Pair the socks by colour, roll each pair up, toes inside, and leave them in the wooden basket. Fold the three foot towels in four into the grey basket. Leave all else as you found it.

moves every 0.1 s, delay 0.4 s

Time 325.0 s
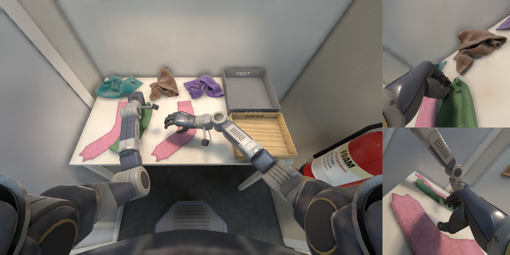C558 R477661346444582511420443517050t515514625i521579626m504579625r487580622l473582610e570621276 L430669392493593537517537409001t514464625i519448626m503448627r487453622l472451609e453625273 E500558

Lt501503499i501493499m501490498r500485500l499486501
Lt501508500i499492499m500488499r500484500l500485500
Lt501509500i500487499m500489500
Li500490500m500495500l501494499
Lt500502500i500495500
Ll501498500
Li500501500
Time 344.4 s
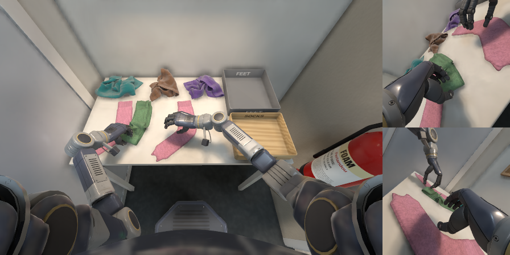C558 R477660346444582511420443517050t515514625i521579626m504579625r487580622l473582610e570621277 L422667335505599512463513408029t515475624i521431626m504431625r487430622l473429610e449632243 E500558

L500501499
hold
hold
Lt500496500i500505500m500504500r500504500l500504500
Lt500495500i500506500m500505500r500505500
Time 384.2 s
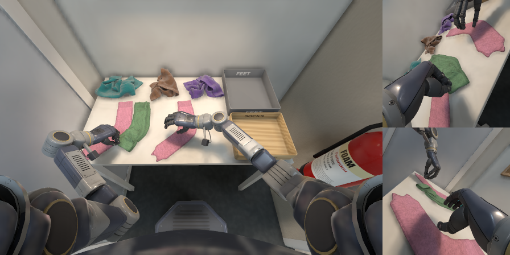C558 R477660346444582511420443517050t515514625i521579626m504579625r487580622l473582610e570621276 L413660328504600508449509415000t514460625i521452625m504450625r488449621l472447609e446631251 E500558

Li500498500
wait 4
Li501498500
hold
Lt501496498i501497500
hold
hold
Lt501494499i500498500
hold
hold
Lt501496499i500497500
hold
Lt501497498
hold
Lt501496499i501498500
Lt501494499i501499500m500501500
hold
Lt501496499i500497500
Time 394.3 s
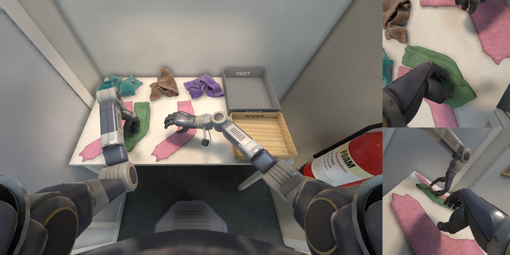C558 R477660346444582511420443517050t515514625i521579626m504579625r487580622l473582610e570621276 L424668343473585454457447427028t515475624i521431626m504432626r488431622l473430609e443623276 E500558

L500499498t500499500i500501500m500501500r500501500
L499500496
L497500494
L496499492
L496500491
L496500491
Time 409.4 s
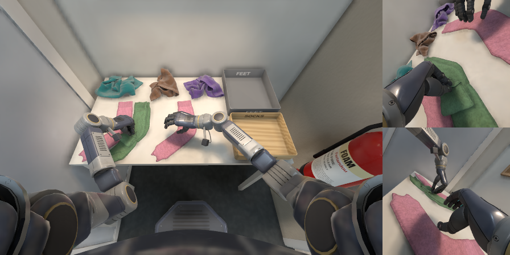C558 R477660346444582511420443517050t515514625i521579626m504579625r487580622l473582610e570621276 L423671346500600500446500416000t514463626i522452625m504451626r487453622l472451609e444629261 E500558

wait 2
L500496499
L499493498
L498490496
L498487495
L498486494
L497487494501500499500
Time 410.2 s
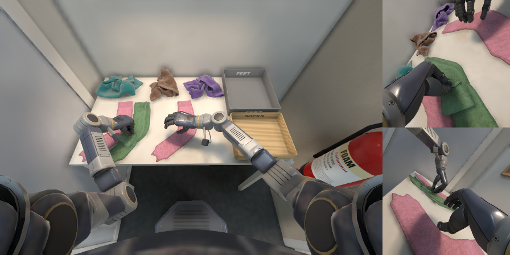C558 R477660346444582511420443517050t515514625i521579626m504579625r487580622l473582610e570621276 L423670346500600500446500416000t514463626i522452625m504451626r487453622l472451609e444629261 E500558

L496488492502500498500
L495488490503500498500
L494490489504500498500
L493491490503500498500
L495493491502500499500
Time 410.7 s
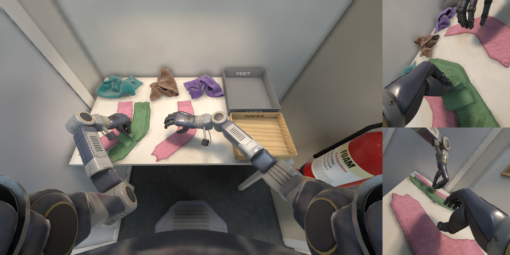C558 R477660346444582511420443517050t515514625i521579626m504579625r487580622l473582610e570621276 L421663344501600501446501416000t514463626i522452625m504451626r487453622l472451609e443629261 E500558

L497495493502500499500
L498498496
hold
hold
L501499499
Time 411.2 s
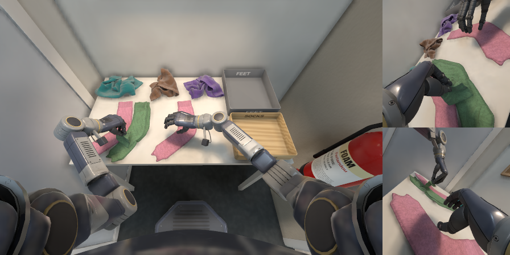C558 R477660346444582511420443517050t515514625i521579626m504579625r487580622l473582610e570621276 L418659339504600506446507416000t514463626i522452625m504451626r487453622l472451609e444630258 E500558

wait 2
L499498497499500501500
L498498494
L497497492498501501500
L496498489497501502500
L495498488496501503500
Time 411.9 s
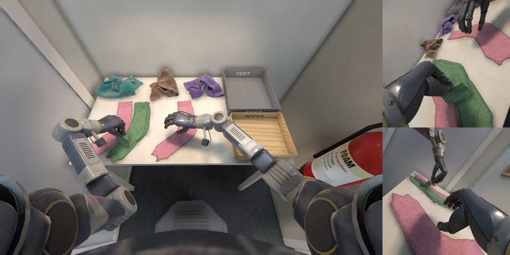C558 R477660346444582511420443517050t515514625i521579626m504579625r487580622l473582610e570621276 L418659338504600507446508416000t514463626i522452625m504451626r487453622l472451609e444630257 E500558

L495499488495501503500
L494500488493500505500
L494501487491500506500
L494503487490500507500
L494505488489500508500
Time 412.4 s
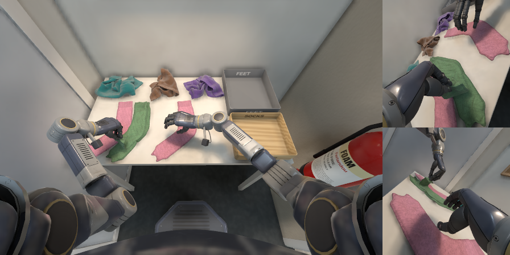C558 R477660346444582511420443517050t515514625i521579626m504579625r487580622l473582610e570621276 L415658333501600501445501417000t514463626i522452625m504451626r487453622l472451609e444630257 E500558

L496506490488500508500
L498506492489500507500e502498508
L499505496489500508500
L501504499489500508500
L502504500488500508500
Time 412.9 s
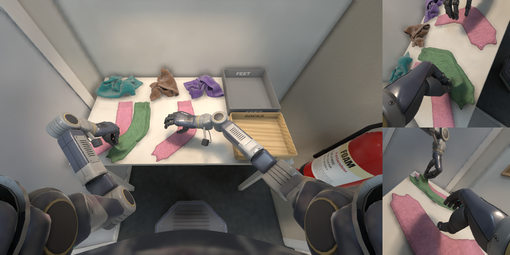C558 R477660346444582511420443517050t515514625i521579626m504579625r487580622l473582610e570621276 L411660326488598483446479419000t514463626i522452625m504451626r487453622l472451609e443630258 E500558

L502504500488500508500
L502504501489501508500
L501503501489500508500
L502503500489500507500
L502503500490500507500
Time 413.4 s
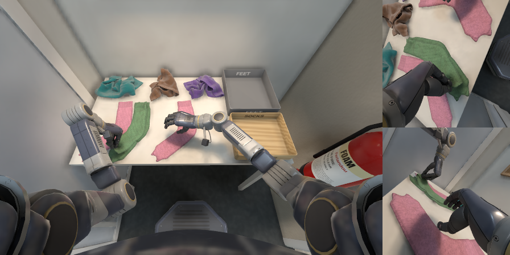C558 R477660346444582511420443517050t515514625i521579626m504579625r487580622l473582610e570621276 L411662324476590464450456425000t514463626i522452625m504451626r487453622l472451609e443629263 E500558

L501502500492500506500
L501501500495500504500
hold
hold
L500499499500500500500
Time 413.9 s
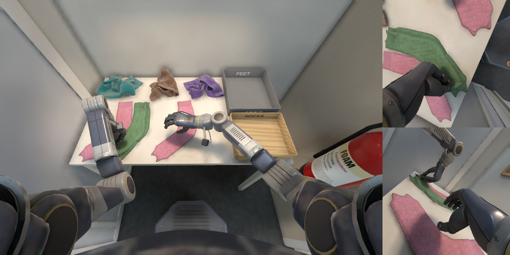C558 R477660346444582511420443517050t515514625i521579626m504579625r487580622l473582610e570621276 L411664324464576446458435437000t514463626i522452625m504451626r487453622l472451609e442627269 E500558

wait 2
L501501500
L501503500499500501500
L501505500498500501500
L502505501498500501500
L503502502498500501500
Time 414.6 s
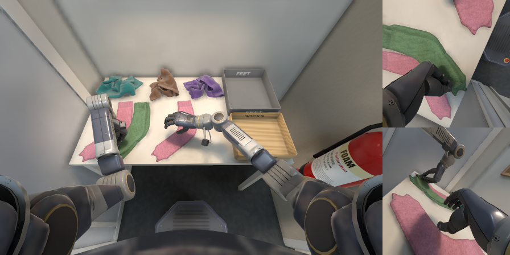C558 R477660346444582511420443517050t515514625i521579626m504579625r487580622l473582610e570621276 L411664324461572442460430440000t514462626i522452625m504451626r487453622l472451609e442626270 E500558

L504500503
L504499505499500501500
L504498506
L505498506499500501500
L505499505
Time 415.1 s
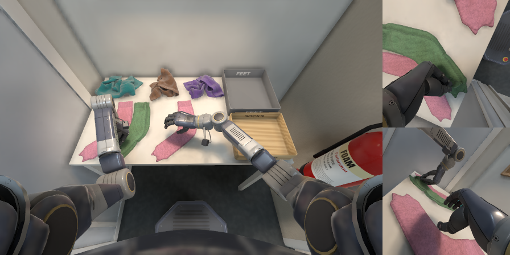C558 R477660346444582511420443517050t515514625i521579626m504579625r487580622l473582610e570621276 L411667325460569440461428443000t514462626i522452625m504451626r487453622l472451609e442625272 E500558

L505499505
L505499505500500501500
L504500505
L504501505
L504501505
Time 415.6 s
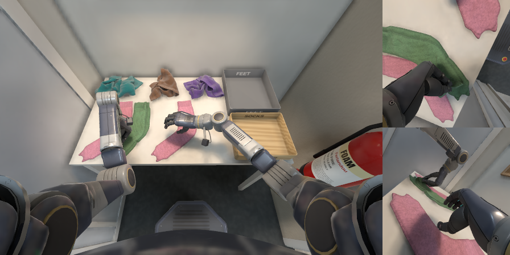C558 R477660346444582511420443517050t515514625i521579626m504579625r487580622l473582610e570621276 L413666328459567438463426444000t514462626i522452625m504451626r487453622l472451609e442624275 E500558

L504502504
L503502503500500500500
L502501501
L501500500
hold
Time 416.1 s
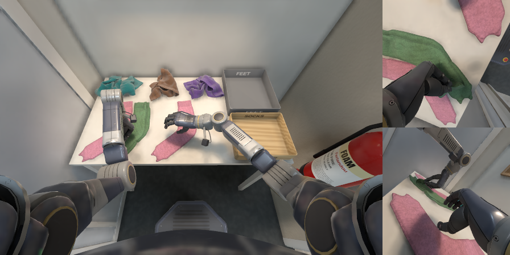C558 R477660346444582511420443517050t515514625i521579626m504579625r487580622l473582610e570621276 L416667332458567438463426444000t514462626i522452625m504451626r487453622l472451609e442623277 E500558

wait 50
L501500500
L502501501
L502501501
L502502502501500499500
L503502503
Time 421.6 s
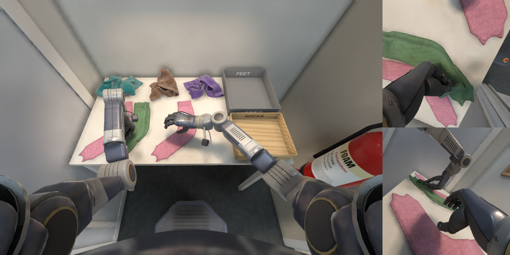C558 R477660346444582511420443517050t515514625i521579626m504579625r487580622l473582610e570621276 L417668333459567438463425444000t514462626i522452625m504451626r487453622l472451609e442622278 E500558

L503502502
L502503502501500499500
L502504502502500499500
L501503501503500499500
L502503501503500498500
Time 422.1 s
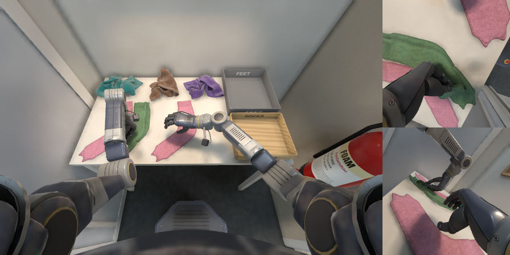C558 R477660346444582511420443517050t515514625i521579626m504579625r487580622l473582610e570621276 L418669335459568439463426444000t514462626i522452625m504451626r487453622l472451609e443622279 E500558

hold
L501501500501500499500
hold
L500500499
L500500499
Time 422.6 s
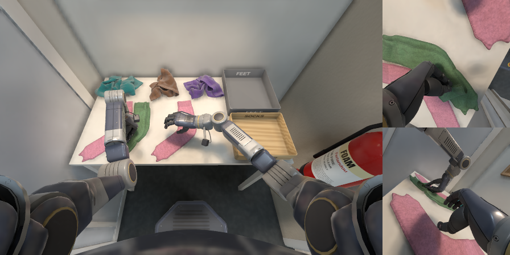C558 R477660346444582511420443517050t515514625i521579626m504579625r487580622l473582610e570621276 L419671336461571441461429441000t514462626i522452625m504451626r487453622l472451609e443622279 E500558

hold
L500499499501500500500i498507497m500504498
Lt502487496i498503499m500500499r500496500l499496500
L501498499501500499500t502497497i499492501m500494499r500494499l499493500
L501498500t502504499i500489501m500489500r500489500l500487501
L501498500502500499500t502506499i500488501m500490500r501492500l500491500
Li500489500m500491501r500492500l501494500
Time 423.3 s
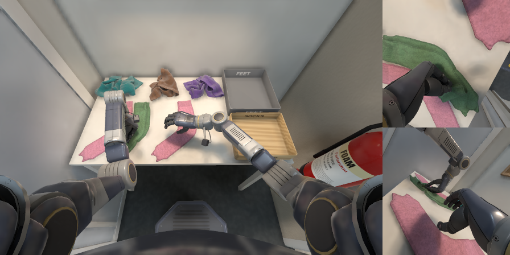C558 R477660346444582511420443517050t515514625i521579626m504579625r487580622l473582610e570621276 L419671336461572442460430440000t514462626i522452625m504451626r487453622l472451609e443622278 E500558

L501499499t500502500i500496499m500492501l501497500
hold
Lm500494501l500499500
Li500501500m500494502
hold
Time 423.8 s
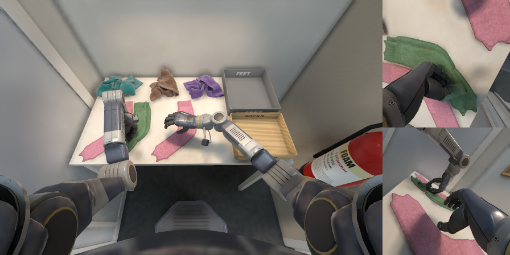C558 R477660346444582511420443517050t515514625i521579626m504579625r487580622l473582610e570621276 L419671337462574444459432439010t515467624i521440626m504442624r488442621l472439609e443622278 E500558

hold
L501500499501500499500t500501500i500499500m500494502r500499500l500499500
L502498501503500498500t500509500i500490500m500484502r500491500l500491500
L503495503504500497500t500512500i500488500m500480501r500490500l501490500
L503491503507501495500m500480501r500491500l500491500
L502489501509501493500m500485500
L500487499511500493500m500493500
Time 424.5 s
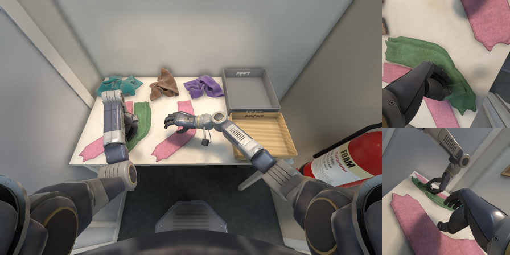C558 R477660346444582511420443517050t515514625i521579626m504579625r487580622l473582610e570621276 L419670337463574444459433438012t515467625i521440625m504439624r487439621l472437609e443623278 E500558

L500485498512499492500m500503500
L500486497512500492500m500510500
L499488497511500492500m500510500
L497491496511500492500
L496493494511500492500
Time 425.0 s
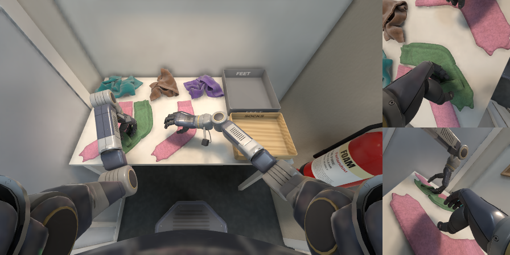C558 R477660346444582511420443517050t515514625i521579626m504579625r487580622l473582610e570621276 L420665339472587459452450428041t515479625i521428625m504417625r487428621l472426610e443625273 E500558

L494494489511500492500
L492494485511500492500
L489495481511500492500
L487496478511500493500
L486497477511500493500
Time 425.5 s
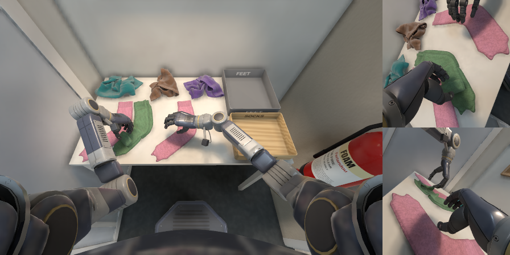C558 R477660346444582511420443517050t515514625i521579626m504579625r487580622l473582610e570621276 L420660337486597479446475420036t515479625i521428625m504427625r487428621l472425610e444627266 E500558

L486498477510500493500
L488499480507500495500
L492500485505500497500
L496500492503500498500
hold
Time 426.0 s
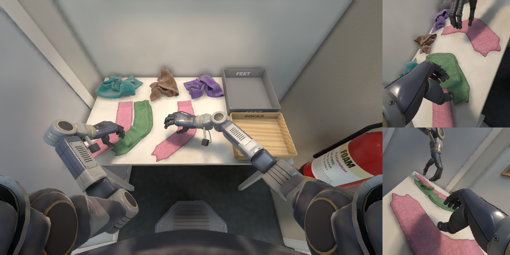C558 R477660346444582511420443517050t515514625i521579626m504579625r487580622l473582610e570621276 L413658328500600500444500417036t515479625i521428625m504427625r487428621l472425610e445630256 E500558

hold
hold
hold
L499503499499501500500t500499500r500502500l500502500
L498507499499502500500t501495499i500502500m500502500
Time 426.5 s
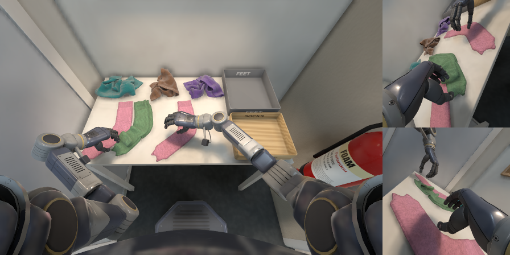C558 R477660346444582511420443517050t515514625i521579626m504579625r487580622l473582610e570621276 L410658323505600507445509417036t515479625i521428625m504427625r487428621l472425610e445631252 E500558

L497511499499503501500t500498500
L496514499499503502500t500496500i500502500
L497516499499503501500t500501500
L498517499499503501500
L500517500499502501500
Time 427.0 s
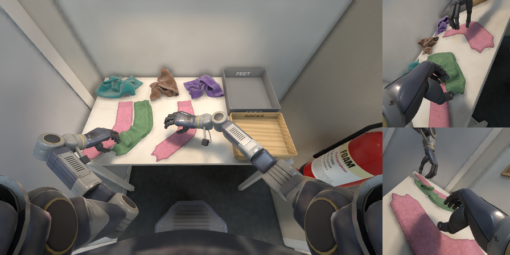C558 R477660346444582511420443517050t515514625i521579626m504579625r487580622l473582610e570621276 L410661323505600506443508418032t515476624i521429625m504428625r487429621l472427610e445631253 E500558

L501516500499501501500
L502513500499500501500i500499500
L502509500
L501504500
hold
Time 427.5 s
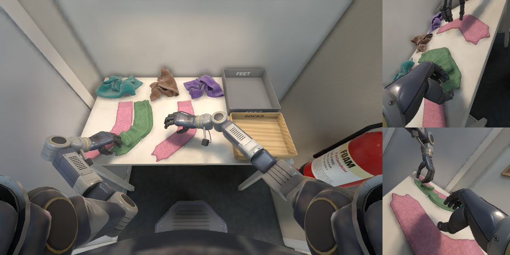C558 R477660346444582511420443517050t515514625i521579626m504579625r487580622l473582610e570621276 L408669323503600504439505421032t515477624i521430625m504429625r487429621l472427610e444631254 E500558

hold
Lt500496500i500504500m500505500r500504500l500504500
hold
Lt500495500i500504500m500505500r500504500l500505500
Lt500496500i500504500m500505500r500504500l500505500
Lt500496500i500504500m500505500r500504500l500506500
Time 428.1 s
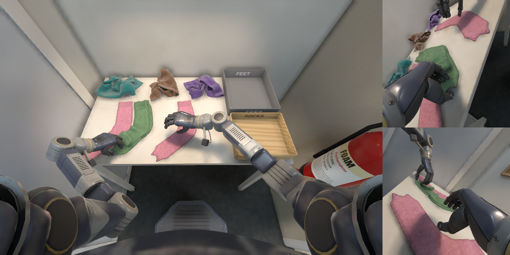C558 R477660346444582511420443517050t515514625i521579626m504579625r487580622l473582610e570621277 L409673323502600503439503421032t515477624i521430625m504430625r487429621l472427610e445631254 E500558

Lt500496500i500505500m500505500r500504500l500506500
Lt500496500i500505500m500505500r500504500l500506500
Lt500496500i500505500m500505500r500504500l500506500
Lt500495500i500505500m500505500r500504500l501506500
Lt500495500i500505500m500505500r500504500l501506500
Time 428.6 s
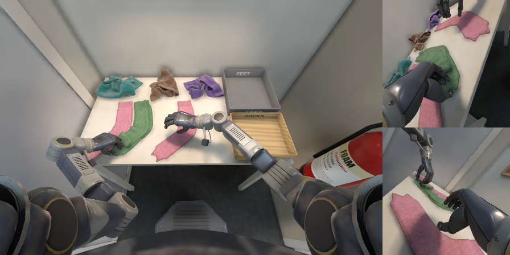C558 R477660346444582511420443517050t515514625i521579626m504579625r487580622l473582610e570621277 L409673323502600503439503421020t515472624i521436625m504437625r487436621l472435610e445631254 E500558

Lt500495500i500505500m500505500r500504500l500506500
Lt500495500i500505500m500505500r500505500l500506499
Lt500495500i500506500m500505500r500505500
Lt500494500i500506499m500505500r500505500
Lt500493499i500506498m500505499r500505500l500501500
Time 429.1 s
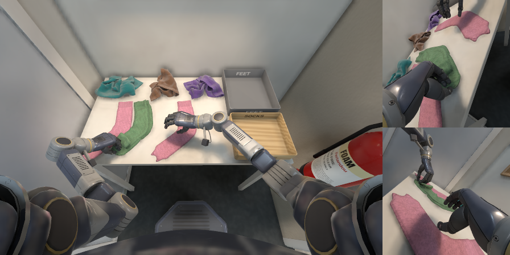C558 R477660346444582511420443517050t515514625i521579626m504579625r487580622l473582610e570621276 L409673323502600503439504421005t515465624i521444626m504445625r487443621l472446610e445631253 E500558

Lt500492499i500504499m500501499r500505500
Lt500490497i500504499m500502499
Lt501487495i499506498m500504498
Lt501484494i499507497m500506498
hold
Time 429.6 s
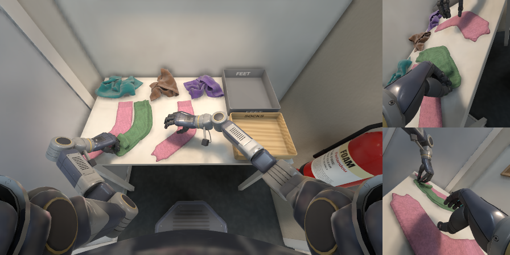C558 R477660346444582511420443517050t515514625i521579626m504579625r487580622l473582610e570621277 L409673323502600503439504421000t515463626i521450625m504450626r487451622l472451609e445631254 E500558

hold
hold
hold
L500501499
hold
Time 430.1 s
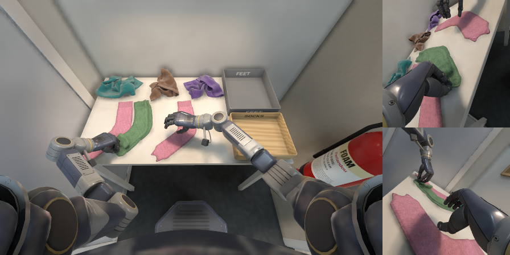C558 R477660346444582511420443517050t515514625i521579626m504579625r487580622l473582610e570621277 L409673323502600503439504421000t515460625i521452625m503450626r487453621l472451609e445631254 E500558

L501502500
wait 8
L501499500498500501500
L501496501497500503500
L502492502495500504500
L503488502494500504500
L504487503493500506500
L505488504492500507500
L507488506490500508500
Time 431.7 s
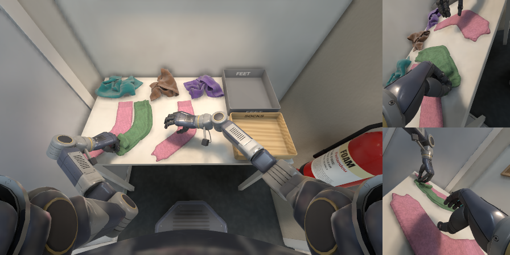C558 R477660346444582511420443517050t515514625i521579626m504579625r487580622l473582610e570621277 L409672324500600500439500421000t515459625i521451625m503450627r487453621l472451609e445631254 E500558

L508489508488500509500
L508491509488500509500
L509493509488500509500
L509494509489500509500
L509496510489500509500
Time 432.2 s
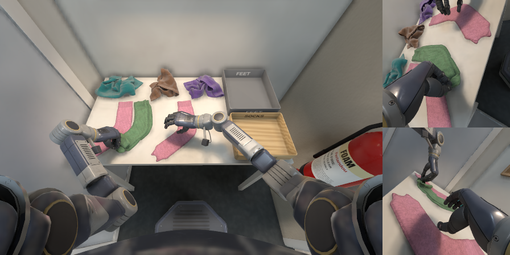C558 R477660346444582511420443517050t515514625i521579626m504579625r487580622l473582610e570621276 L411666326488598485440481422000t515459625i521451625m503450627r487453621l472451609e444630258 E500558

L509497510490500508500
L509498509491500508500
L507499508493500506500
L505499505495500504500
L503499502497500502500
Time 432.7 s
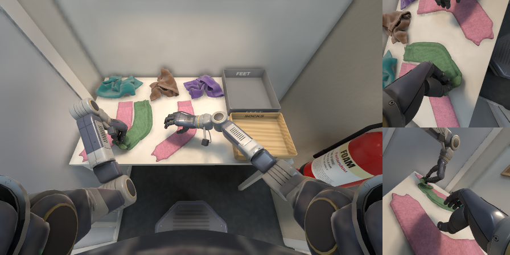C558 R477660346444582511420443517050t515514625i521579626m504579625r487580622l473582610e570621276 L415663330472589464445454430000t515459625i521451625m503450626r487453621l472451609e443627267 E500558

hold
hold
hold
L500500499
hold
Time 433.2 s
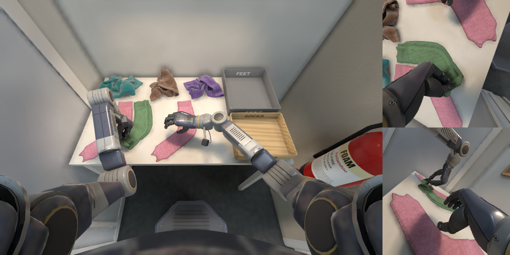C558 R477660346444582511420443517050t515514625i521579626m504579625r487580622l473582610e570621276 L417662334464581453451441436000t515459625i521451625m503450626r487453621l472451609e443625273 E500558

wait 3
L501500500500500501500
L503500502499500501500
L504501504497500502500
L505501505497500503500
L506501506497501503500
L506502505496501503500
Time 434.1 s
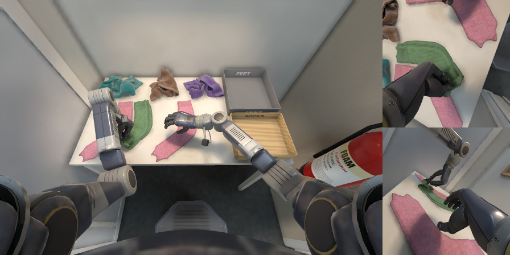C558 R477660346444582511420443517050t515514625i521579626m504579625r487580622l473582610e570621276 L418662334463580453451440436000t515459625i521451625m503450626r487453621l472451609e443625274 E500558

L506502506496500503500
L506502506497500503500
L506502506498500502500
L506502505498500501500
L505502505499500501500
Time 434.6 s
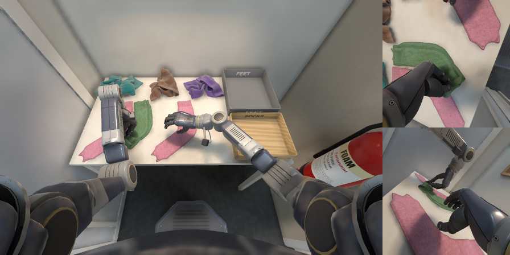C558 R477660346444582511420443517050t515514625i521579626m504579625r487580622l473582610e570621276 L420663337459575448454434441000t515459625i521451625m503450626r487453621l472451609e443622278 E500558

L505503506499500501500
L505503505499500501500
L504502505499500501500
L504502503499500501500
L503501502
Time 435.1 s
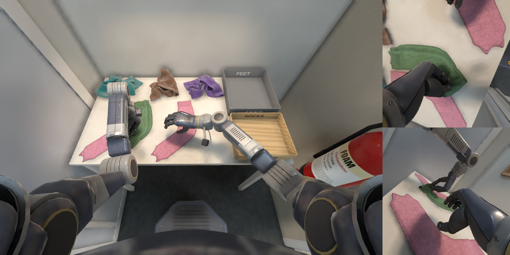C558 R477660346444582511420443517050t515514625i521579626m504579625r487580622l473582610e570621276 L423664341457571445456430444000t515459625i521451625m503450626r487453621l472451609e444620282 E500558

hold
hold
hold
L501500500
L502500501500499500500
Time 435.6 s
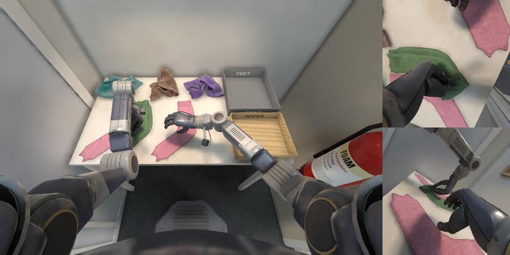C558 R477660346444582511420443517050t515514625i521579626m504579625r487580622l473582610e570621276 L425666343456569443457428445000t515459625i521451625m503450626r487453621l472451609e444618285 E500558

L503500503
L503501503500499500500
L504502503500499500500
L504502503500498500500
L503502503
L503503503500499500500
L503503503501499500500
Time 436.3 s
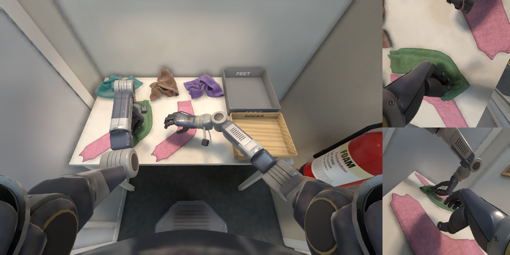C558 R477660346444582511420443517050t515514625i521579626m504579625r487580622l473582610e570621276 L426666345456569443458428445000t515459625i521451625m503450626r487453621l472451609e444617286 E500558

L503503503
L503503502501499500500
L503503502501499499500
L502502501
L501501501
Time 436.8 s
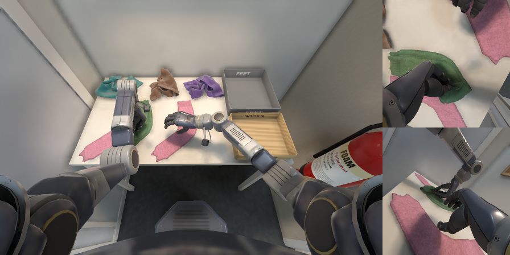C558 R477660346444582511420443517050t515514625i521579626m504579625r487580622l473582610e570621276 L428668347458569442459428444000t515459625i521451625m503450626r487453621l472451609e445616288 E500558

hold
L500500499
hold
hold
L500499499501499500500m501505497
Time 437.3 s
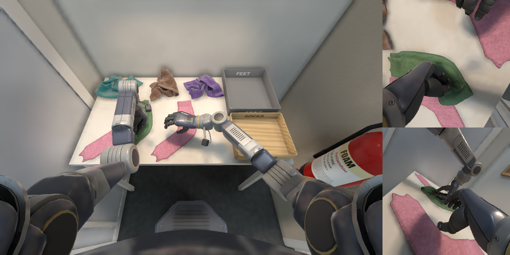C558 R477660346444582511420443517050t515514625i521579626m504579625r487580622l473582610e570621276 L429670348459570442459429443000t515459625i521451625m503450626r487453621l472451609e445615289 E500558

L501498499502499499500t501492497i499503499m501501498r500496500l500497501
L501497499502500498500t500501499i500495500m500495499r500492500l499492501
L500497499502500499500t500507500i500490500m500491499r500488500l500489500
L500498499502500499500t500508500i500492500m500491500r500490500l500491500
L501498500502500499500i500493500l501494499
Lm500498500l501496500
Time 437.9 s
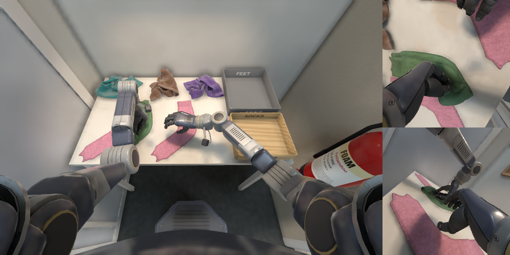C558 R477660345444582511420443517050t515514625i521579626m504579625r487580622l473582610e570621276 L429670348460571442460430441000t515459625i521450625m504449626r487452621l472451609e445615289 E500558

hold
Ll500499500
hold
hold
hold
